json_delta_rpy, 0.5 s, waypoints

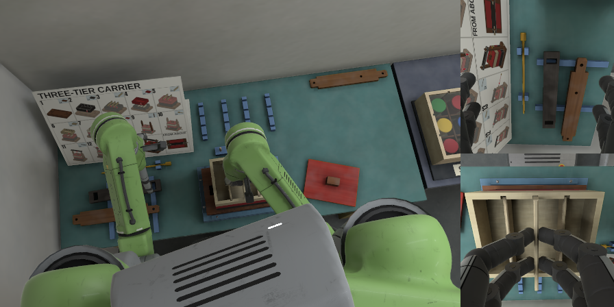R 310 -51 218, 0 2 -100, -1 100 2, 0, tips 18 -8 146, 18 7 147, -18 6 147, -18 -9 146. L 391 210 173, 0 0 -100, -100 0 0, 126, tips 18 74 147, 18 -74 147, -18 -74 147, -18 74 147. Base. Camera 94 4 1235, 26 -3 -96, -15 -99 -1

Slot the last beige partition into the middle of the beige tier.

{"right": {"position": {"x": -0.4, "y": 0.0, "z": -33.5}, "rotation": {"roll": 0.0, "pitch": 0.0, "yaw": 0.1}, "thumb": {"thumb_x": 0.0, "thumb_y": 9.9, "thumb_z": -4.7}, "index": {"index_x": 0.0, "index_y": -14.5, "index_z": -7.3}, "middle": {"middle_x": 0.0, "middle_y": -14.0, "middle_z": -7.0}, "ring": {"ring_x": 0.0, "ring_y": 15.0, "ring_z": -8.0}}, "left": {"position": {"x": 0.2, "y": 0.0, "z": -0.1}, "index": {"index_x": 0.0, "index_y": -0.1, "index_z": 0.0}, "middle": {"middle_x": 0.0, "middle_y": -0.1, "middle_z": 0.0}}}
